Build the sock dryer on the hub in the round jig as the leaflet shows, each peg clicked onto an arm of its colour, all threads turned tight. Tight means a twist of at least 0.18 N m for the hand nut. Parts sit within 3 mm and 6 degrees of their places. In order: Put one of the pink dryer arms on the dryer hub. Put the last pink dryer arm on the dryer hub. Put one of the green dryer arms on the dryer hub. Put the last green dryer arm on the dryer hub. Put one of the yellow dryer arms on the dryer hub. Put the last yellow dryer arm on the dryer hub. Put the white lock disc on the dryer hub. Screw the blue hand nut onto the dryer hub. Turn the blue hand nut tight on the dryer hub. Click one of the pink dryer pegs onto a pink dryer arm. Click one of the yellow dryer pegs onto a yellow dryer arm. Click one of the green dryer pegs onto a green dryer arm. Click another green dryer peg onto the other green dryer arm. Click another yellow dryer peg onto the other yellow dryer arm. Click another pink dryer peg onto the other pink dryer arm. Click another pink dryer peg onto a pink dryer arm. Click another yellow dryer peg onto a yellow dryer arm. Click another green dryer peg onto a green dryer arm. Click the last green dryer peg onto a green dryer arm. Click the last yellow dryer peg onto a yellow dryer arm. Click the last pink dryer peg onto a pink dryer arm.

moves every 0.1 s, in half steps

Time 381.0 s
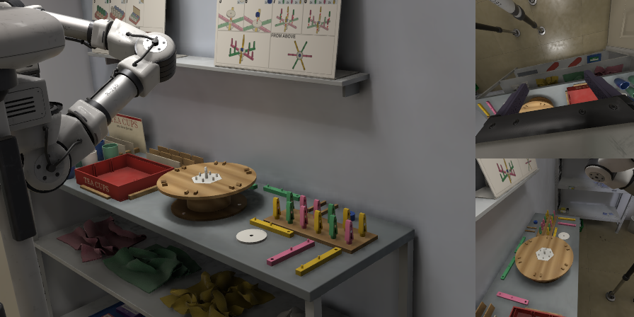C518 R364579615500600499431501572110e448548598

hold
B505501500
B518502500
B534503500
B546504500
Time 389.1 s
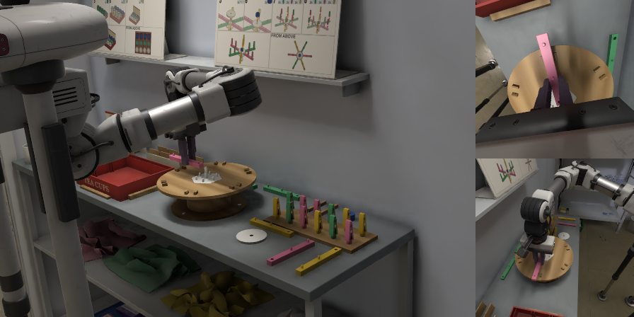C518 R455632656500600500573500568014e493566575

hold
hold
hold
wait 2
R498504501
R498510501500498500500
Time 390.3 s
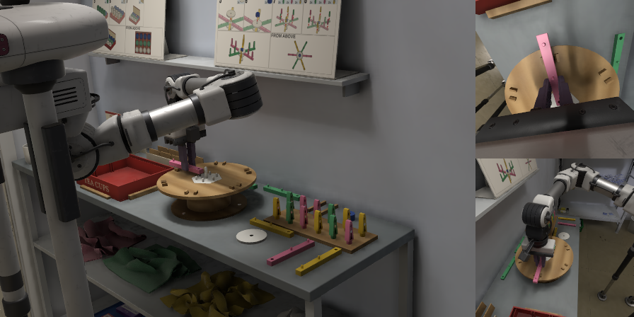C518 R454636656500600500573500568014e493568575

R500512500
R500512500
R500508500
R500504500
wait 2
R500500500500500500515
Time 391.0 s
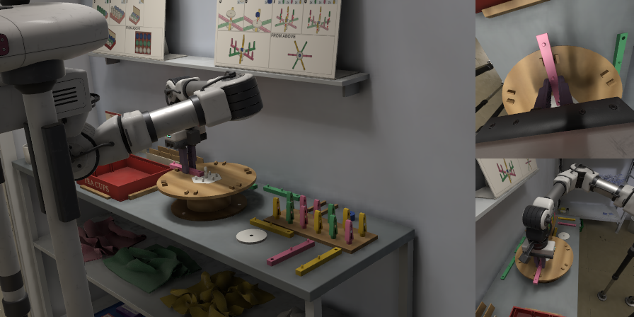C518 R454638656500600500573500568014e493569575

hold
hold
hold
hold
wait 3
R500486500
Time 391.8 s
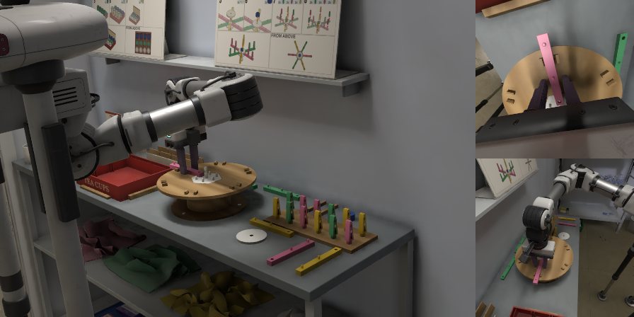C518 R454638656500600500573500568029e493569575

R501470496
R515452477500494500500
R530446452500486500500
R548454424500476500500
R560468405500466500500
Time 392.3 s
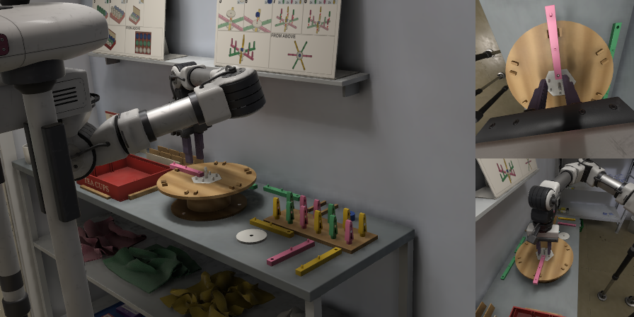C518 R461627645500600501564500577029e494564564

R567480394498456499500
R567486392498450499500
R567492392498448499500
R567496392498446499500
R567500392498442499500
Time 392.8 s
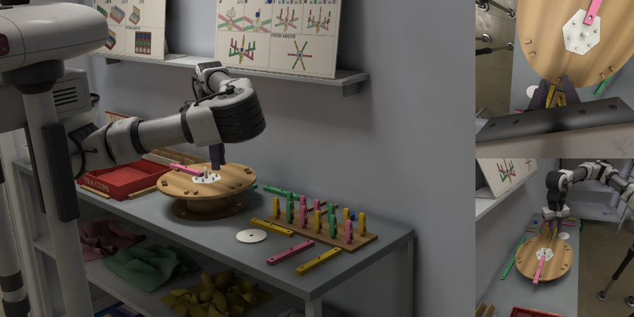C518 R478624618500600500524500597029e493568531

R565502394498440499500
R565504394498440499500
R565508394498440499500
R567514394498442499500
R567520394499444498500
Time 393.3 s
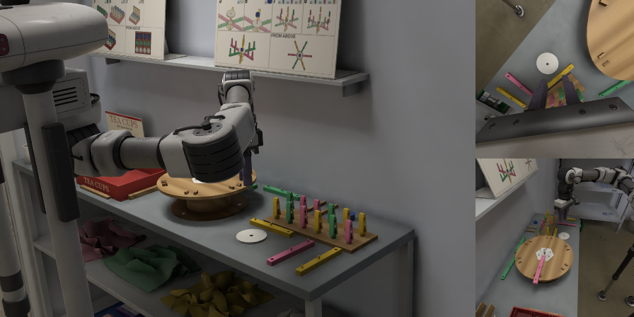C518 R495626591500600500473499596029e482577504

R565528394499448498500
R564534395498452499500
R563546399498456499500
R559560406498464499500
R546574424498476499500
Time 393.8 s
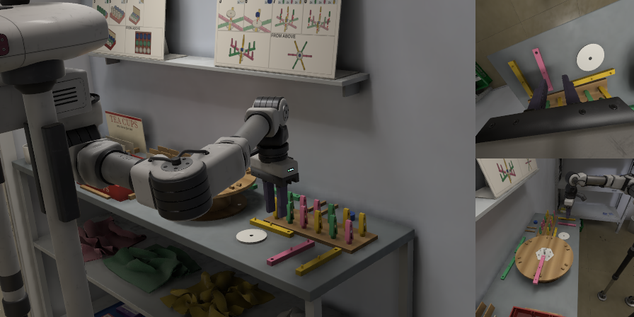C518 R510638565500600500439500579029e468586488

R535578443
R522564467
R510542486
R503522497
R500510500
